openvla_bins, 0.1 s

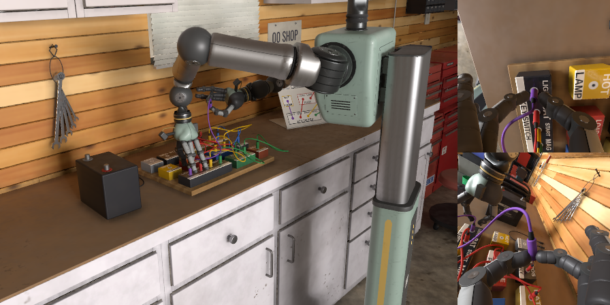R -75 -173 1750, -85 35 -39, -50 -74 44, 5, tips 0 -13 128, 23 78 145, 0 10 130, -23 87 142. L -145 36 1576, 6 95 30, -60 -21 77, 11, tips 0 15 145, 23 -88 141, 0 -13 147, -23 -86 142. Base. Camera 658, -2 -94 -33

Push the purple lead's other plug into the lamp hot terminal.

128 128 128 128 128 128 0 128 128 128 128 128 128 128 128 128 128 128 128 123 118 122 129 131 130 49 128 128 128 128 125 126 128 128 128 128 126 126 128 128 128
